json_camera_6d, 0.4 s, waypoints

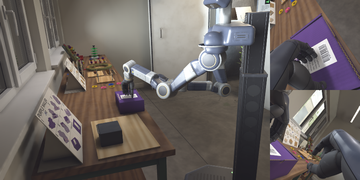R 119 -36 1583, -54 40 74, -51 -86 10, 9, tips 15 30 125, 15 64 125, 7 43 74, -10 40 66, -21 39 59. L -29 31 1557, 9 97 24, 27 21 -94, 59, tips 15 -10 124, 21 -84 125, 4 -83 125, -12 -85 121, -27 -84 111. Base. Camera 1346, -7 -95 -30
{"right": {"position": [0.119, -0.036, 1.583], "rotation": [-0.675, 0.321, -0.664, -0.505, -0.857, 0.099], "gripper": 0.009, "thumb": [0.015, 0.030, 0.125], "index": [0.015, 0.064, 0.125], "middle": [0.007, 0.043, 0.074], "ring": [-0.010, 0.040, 0.066], "little": [-0.021, 0.039, 0.059]}, "left": {"position": [-0.029, 0.031, 1.557], "rotation": [0.959, -0.146, 0.242, 0.269, 0.207, -0.941], "gripper": 0.059, "thumb": [0.015, -0.010, 0.124], "index": [0.021, -0.084, 0.125], "middle": [0.004, -0.083, 0.125], "ring": [-0.012, -0.085, 0.121], "little": [-0.027, -0.084, 0.111]}, "base": [0.000, 0.000, 0.000]}

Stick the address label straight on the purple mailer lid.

{"right": {"position": [0.120, -0.036, 1.584], "rotation": [-0.675, 0.321, -0.665, -0.505, -0.857, 0.099], "gripper": 0.009, "thumb": [0.015, 0.030, 0.125], "index": [0.015, 0.064, 0.125], "middle": [0.007, 0.043, 0.074], "ring": [-0.010, 0.041, 0.066], "little": [-0.021, 0.040, 0.059]}, "left": {"position": [0.002, 0.032, 1.587], "rotation": [0.964, -0.142, 0.225, 0.251, 0.210, -0.945], "gripper": 0.060, "thumb": [0.015, -0.010, 0.124], "index": [0.021, -0.084, 0.125], "middle": [0.004, -0.084, 0.125], "ring": [-0.012, -0.085, 0.121], "little": [-0.027, -0.087, 0.109]}, "base": [0.000, 0.000, 0.000]}
